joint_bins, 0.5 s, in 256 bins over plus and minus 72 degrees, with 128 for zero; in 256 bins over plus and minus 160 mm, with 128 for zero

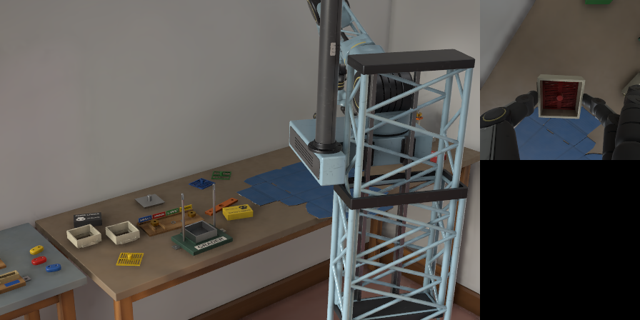R joints -3 67 -25 73 34 46 85, 860 -159 104, 2 0 -100, -45 -89 -1, 74, tips 0 -50 175, 30 122 159, 0 48 179, -30 122 159. Torso joints 629. Base. Camera -1707 789 1078, 90 -20 -38, -21 -98 0

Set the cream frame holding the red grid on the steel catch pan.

118 108 138 165 121 107 98 100 128 128 128 128 128 128 128 128 128 128 128 128 128 128 128 128
